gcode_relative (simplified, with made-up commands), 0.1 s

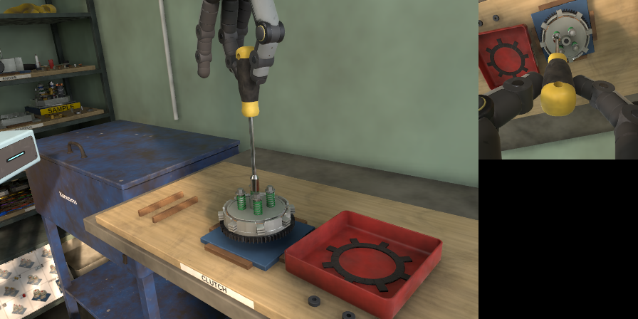R 703 -24 323, 1 1 -100, -55 83 1, 26, tips 0 -26 175, 30 95 176, 0 23 177, -30 95 176. Camera 723 -590 371, -7 94 -32, 100 5 -7

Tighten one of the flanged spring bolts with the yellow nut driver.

G91 G1 X0.2 Y-0.5 Z-1.7 A-0.3 B0.1 C1.5 S11.5
